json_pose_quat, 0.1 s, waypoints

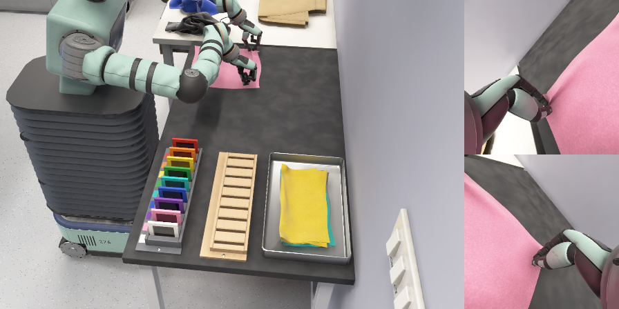R 546 24 13, 0 0 -100, 100 0 0, 0, tips 13 35 105, 16 42 105, 5 36 60. L 553 236 11, 0 0 -100, -100 1 0, 0, tips 13 -29 103, 14 -42 103, 5 -38 53. Base. Camera 621 -1311 973, -7 71 -70, 100 9 0
{"right": {"position": [0.546, 0.024, 0.013], "rotation": [0.002, -0.709, -0.706, -0.001], "gripper": 0.000, "thumb": [0.013, 0.035, 0.105], "index": [0.016, 0.042, 0.105], "middle": [0.005, 0.036, 0.060]}, "left": {"position": [0.553, 0.236, 0.011], "rotation": [0.000, 0.702, -0.712, 0.002], "gripper": 0.000, "thumb": [0.013, -0.029, 0.103], "index": [0.014, -0.042, 0.103], "middle": [0.005, -0.038, 0.053]}, "base": [0.000, 0.000, 0.000]}

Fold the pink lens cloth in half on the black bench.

{"right": {"position": [0.547, 0.024, 0.010], "rotation": [0.001, -0.706, -0.708, -0.001], "thumb": [0.014, 0.047, 0.101], "index": [0.016, 0.031, 0.101], "middle": [0.005, 0.036, 0.057]}, "left": {"position": [0.554, 0.236, 0.010], "rotation": [-0.001, 0.705, -0.709, 0.002], "thumb": [0.013, -0.034, 0.101], "index": [0.015, -0.039, 0.102], "middle": [0.005, -0.037, 0.053]}, "base": [0.000, 0.001, 0.000]}
